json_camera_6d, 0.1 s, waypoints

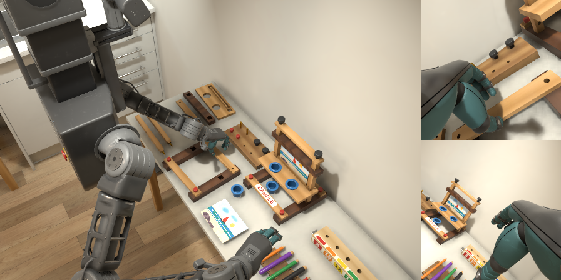R 128 295 1075, 29 37 88, 56 -81 16, 96, tips 15 -12 123, 21 106 124, 4 106 125, -13 107 122. L 36 42 1730, 8 64 76, -82 48 -32, 39, tips 15 -20 124, 23 -74 125, 6 -74 125, -10 -40 66. Base. Camera 1366, -3 -68 -73
{"right": {"position": [0.128, 0.295, 1.075], "rotation": [-0.780, -0.442, 0.443, 0.556, -0.815, 0.165], "gripper": 0.096, "thumb": [0.015, -0.012, 0.123], "index": [0.021, 0.106, 0.124], "middle": [0.004, 0.106, 0.125], "ring": [-0.013, 0.107, 0.122]}, "left": {"position": [0.036, 0.042, 1.730], "rotation": [0.574, 0.596, -0.562, -0.815, 0.480, -0.323], "gripper": 0.039, "thumb": [0.015, -0.020, 0.124], "index": [0.023, -0.074, 0.125], "middle": [0.006, -0.074, 0.125], "ring": [-0.010, -0.040, 0.066]}, "base": [0.000, 0.000, 0.000]}

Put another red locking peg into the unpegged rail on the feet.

{"right": {"position": [0.128, 0.295, 1.075], "rotation": [-0.785, -0.438, 0.438, 0.550, -0.818, 0.169], "gripper": 0.096, "thumb": [0.015, -0.012, 0.123], "index": [0.021, 0.106, 0.124], "middle": [0.004, 0.106, 0.125], "ring": [-0.013, 0.107, 0.122]}, "left": {"position": [0.035, 0.030, 1.716], "rotation": [0.573, 0.597, -0.562, -0.816, 0.479, -0.323], "gripper": 0.040, "thumb": [0.015, -0.020, 0.124], "index": [0.023, -0.074, 0.125], "middle": [0.006, -0.075, 0.125], "ring": [-0.010, -0.040, 0.066]}, "base": [0.000, 0.000, 0.000]}
